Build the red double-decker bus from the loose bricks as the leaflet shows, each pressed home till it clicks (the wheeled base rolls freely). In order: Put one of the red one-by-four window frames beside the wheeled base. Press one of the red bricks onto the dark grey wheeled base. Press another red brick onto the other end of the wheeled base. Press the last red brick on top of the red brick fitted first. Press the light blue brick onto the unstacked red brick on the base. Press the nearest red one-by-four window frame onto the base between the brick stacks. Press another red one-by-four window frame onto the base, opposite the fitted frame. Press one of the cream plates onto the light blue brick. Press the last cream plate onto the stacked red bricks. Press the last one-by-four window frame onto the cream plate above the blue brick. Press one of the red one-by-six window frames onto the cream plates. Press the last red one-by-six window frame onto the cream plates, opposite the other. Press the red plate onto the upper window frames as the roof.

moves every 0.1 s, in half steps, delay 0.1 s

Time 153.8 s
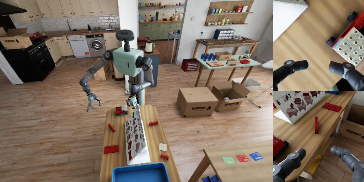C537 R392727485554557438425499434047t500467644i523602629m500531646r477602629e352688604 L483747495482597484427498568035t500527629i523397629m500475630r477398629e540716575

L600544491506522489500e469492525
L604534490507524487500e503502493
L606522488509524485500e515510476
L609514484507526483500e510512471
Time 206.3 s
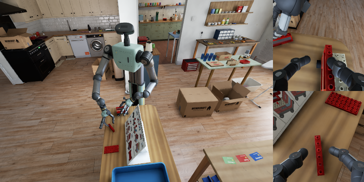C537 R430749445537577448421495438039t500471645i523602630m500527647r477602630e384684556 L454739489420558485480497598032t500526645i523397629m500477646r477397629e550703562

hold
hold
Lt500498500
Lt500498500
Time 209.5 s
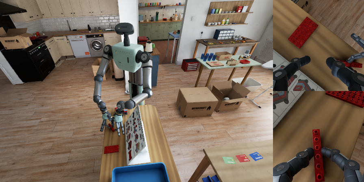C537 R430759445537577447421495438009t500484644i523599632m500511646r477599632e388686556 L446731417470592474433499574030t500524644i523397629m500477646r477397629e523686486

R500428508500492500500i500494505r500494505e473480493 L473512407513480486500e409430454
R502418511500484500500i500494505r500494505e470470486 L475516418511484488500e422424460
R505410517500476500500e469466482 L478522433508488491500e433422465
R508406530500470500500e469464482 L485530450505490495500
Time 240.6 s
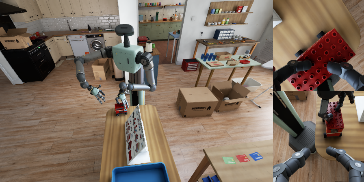C537 R407711507562577516520505402029t500475645i523601631m500522647r477601631e344634565 L451739500484597480417498555026t500524629i523411638m500480630r477410639e542710541

L504524503i500504503m500507499r500504502
L504532503i500505503r500505503
L506548503i500504503
L509564504
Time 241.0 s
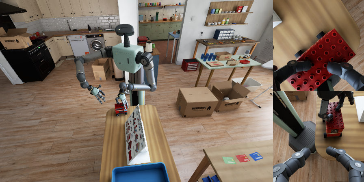C537 R407711508562577516520505402029t500475645i523601631m500522647r477601631e344634565 L451740500483596479417497555026t500524628i523414641m500480629r477414641e543710541

L509562504
L500500498500500500500
Lm500506502r500502501
Lt500496500m500507499
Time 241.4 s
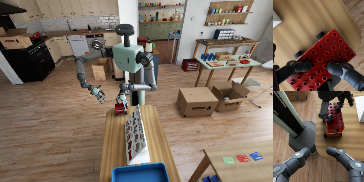C537 R408711508562577516519505402029t500475645i523601631m500522647r477601631e344634564 L452740500483596479417498556026t500524628i523416643m500480629r477416643e543710541

Li500500499m500505499
Lt500495498
hold
L504500501i500501500
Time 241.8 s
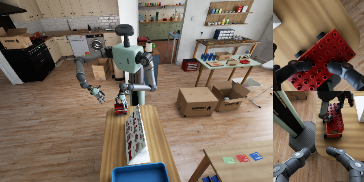C537 R407711508562577516520505402029t500475645i523601631m500522647r477601631e344634565 L451740500482596478417497556026t500525629i523417643m500482630r477418643e543710540

hold
L500498500
hold
hold
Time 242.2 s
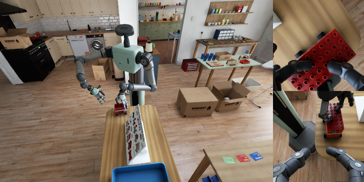C537 R407711507562577516520505402029t500475645i523601631m500522647r477601631e344634565 L451740500483596478417497555026t500525629i523418643m500482630r477418643e543710540

hold
hold
hold
L502500502t500497499i500498499m500503499r500498499
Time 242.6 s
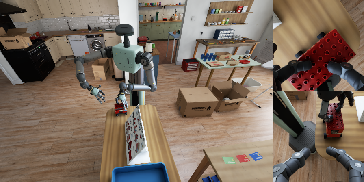C537 R407711507562577516520505402029t500475645i523601631m500522647r477601631e344634565 L451740500482596478417497555026t500525629i523418643m500482630r477418643e543710540

Lm500502499
L502498502t500499500i500499500m500501500r500499500
Lt500501500i500501500m500499500r500501500
L502496500
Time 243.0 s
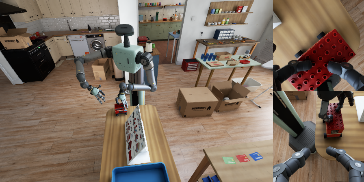C537 R407711507562577516519505402029t500475645i523601631m500522647r477601631e344634565 L451740500482596478417497555026t500525629i523416642m500481630r477416643e543710540

L502494500t500502500m500498500
L502492502t500503500i500493497m500495500r500493496
L502486502i500487493m500495500r500486492
L502470500t500501499r500484490
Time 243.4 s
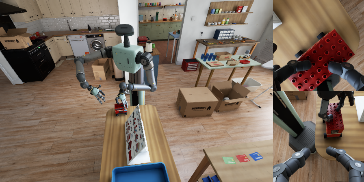C537 R407711507562577516519505402029t500475645i523601631m500522647r477601631e344634565 L451739500482596478417497555029t500526629i523417642m500480630r477417642e543710540

L502450500500502500500i500488492m500497500r500488491
L504430503498512500500i500491493r500492493
L504422503492518500500i500493494
L504440503484514507500i500497497r500496497
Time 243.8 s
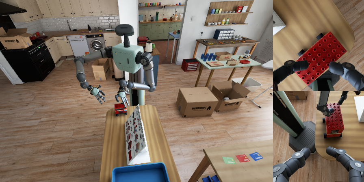C537 R407711507562577516520505402029t500475645i523601631m500522647r477601631e344634565 L451729500481596479419497559034t500527628i523401632m500475630r477402632e539711541

L504460503477508516500
L503468505474504519500i500498498
L503472505476502520500e560472444
L497482506482502517500e518494514
